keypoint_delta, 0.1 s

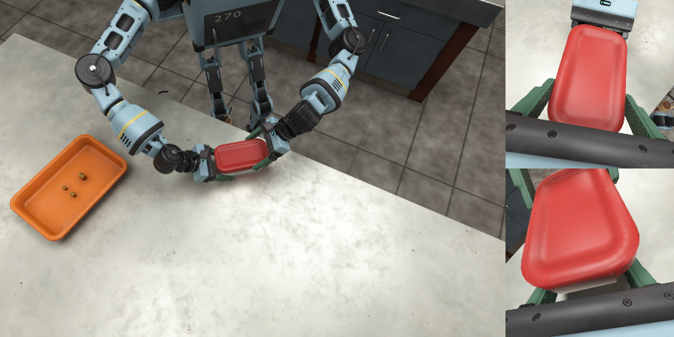R -67 999 485, 81 57 17, 20 2 -98, 77. L 15 940 504, -68 71 -19, -21 5 98, 97. Camera 1018, 1 90 43, 100 -1 0

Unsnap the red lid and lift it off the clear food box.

R500500500493500532506500468 L503493497500496497496504516
